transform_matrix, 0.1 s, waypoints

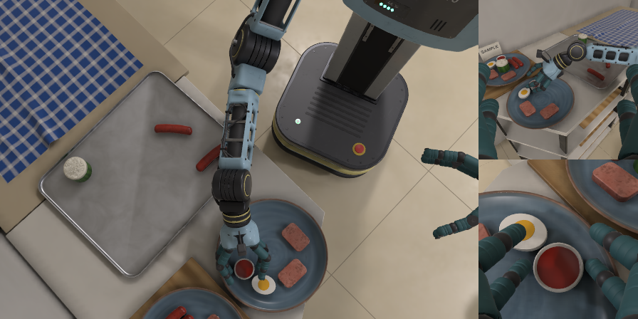R 705 -78 44, 67 46 -58, 56 -83 0, 53, tips 19 -35 131, 19 34 131, -19 34 131, -19 -34 131. L 445 154 338, 47 -85 -25, -88 -47 -5, 112, tips 19 66 131, 19 -66 131, -19 -66 131, -19 66 131. Base. Camera 697 -99 1104, -20 -9 -97, -43 90 0
right matrix: 0.480 0.562 0.673 0.705 0.326 -0.827 0.458 -0.078 0.814 0.000 -0.580 0.044; gripper: 0.053; thumb: 0.019 -0.035 0.131; index: 0.019 0.034 0.131; middle: -0.019 0.034 0.131; ring: -0.019 -0.034 0.131
left matrix: 0.073 -0.882 0.466 0.445 -0.248 -0.469 -0.848 0.154 0.966 -0.054 -0.253 0.338; gripper: 0.112; thumb: 0.019 0.066 0.131; index: 0.019 -0.066 0.131; middle: -0.019 -0.066 0.131; ring: -0.019 0.066 0.131
base: 0.000 0.000 0.000

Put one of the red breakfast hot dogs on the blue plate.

right matrix: 0.481 0.551 0.682 0.704 0.319 -0.835 0.449 -0.078 0.817 0.002 -0.577 0.067; gripper: 0.054; index: 0.019 0.035 0.131; middle: -0.019 0.034 0.130; ring: -0.019 -0.034 0.130
left matrix: 0.069 -0.887 0.456 0.445 -0.250 -0.458 -0.853 0.154 0.966 -0.055 -0.253 0.338
